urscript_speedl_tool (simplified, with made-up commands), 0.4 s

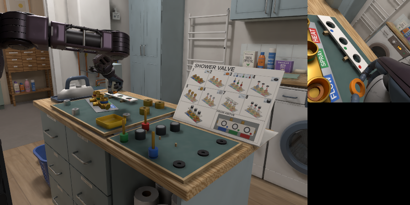R -205 278 1181, 0 100 0, 52 0 85, 15, tips 14 20 90, 14 58 92, 5 38 54, -8 35 48, -18 34 44. Base. Camera 372, 0 27 96, 100 0 0

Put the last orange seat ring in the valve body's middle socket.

speedl(in_tool([0.211, 0.038, -0.014, 0.00, 0.00, -0.37]), a=5)
rq_move(254)
set_thumb([0.000, 0.000, 0.000])
set_index([0.000, 0.000, 0.000])
set_middle([0.000, 0.000, 0.000])
set_ring([0.000, 0.000, 0.000])
set_little([0.000, 0.000, 0.000])
set_base([0.000, 0.000, 0.000])
